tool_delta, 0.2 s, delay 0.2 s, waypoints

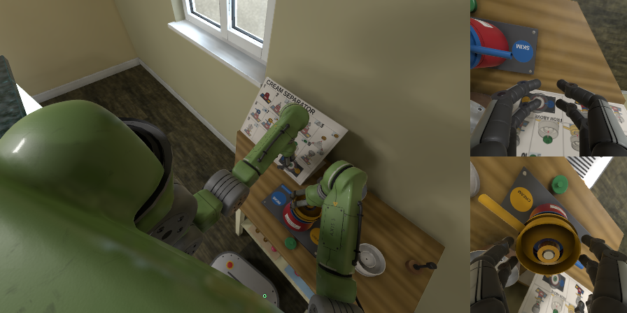R 270 664 240, 1 99 11, -99 0 10, 108, tips 19 -63 147, 18 61 148, -18 60 147, -18 -62 147. L 178 663 426, 0 100 1, -75 -1 66, 24, tips 19 20 146, 18 -20 147, -18 -20 146, -18 20 147. Base. Camera 1594, 0 83 56, 100 0 0

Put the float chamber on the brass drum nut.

R499500492500499501506t500498500i500504500m500505500r500496500 L501500499500500502501t500500500i500500499m500500500r500501500 B500500500
